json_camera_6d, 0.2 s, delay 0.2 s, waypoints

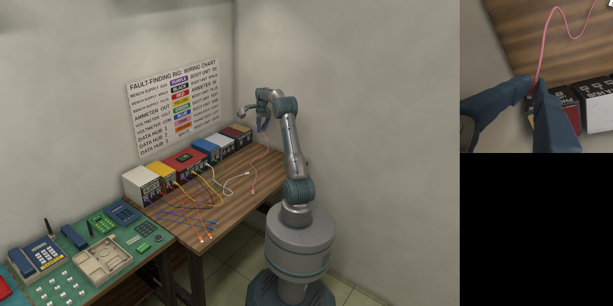R 191 -146 2066, -2 84 54, -96 14 -25, 11. Base. Camera 1087, -1 -86 -51
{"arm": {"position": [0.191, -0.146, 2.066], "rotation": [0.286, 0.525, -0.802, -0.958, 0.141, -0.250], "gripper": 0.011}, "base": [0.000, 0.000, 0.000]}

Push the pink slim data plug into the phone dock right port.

{"arm": {"position": [0.198, -0.097, 2.108], "rotation": [0.673, 0.368, -0.642, -0.739, 0.301, -0.602], "gripper": 0.009}, "base": [0.000, -0.001, 0.000]}
